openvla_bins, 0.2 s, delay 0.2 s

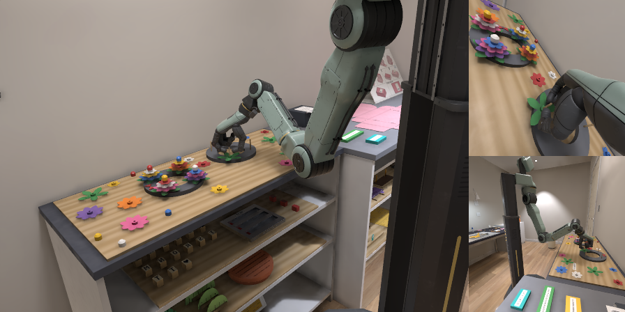R -18 -11 1322, 6 93 37, -97 -4 24, 7, tips 22 37 129, 24 75 131, 8 52 89, -13 48 80. Base. Camera 514, -6 -93 -37

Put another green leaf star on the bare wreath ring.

155 113 126 129 145 134 15 128 128 128 128 128 128 128 128 128 128 128 128 128 128 128
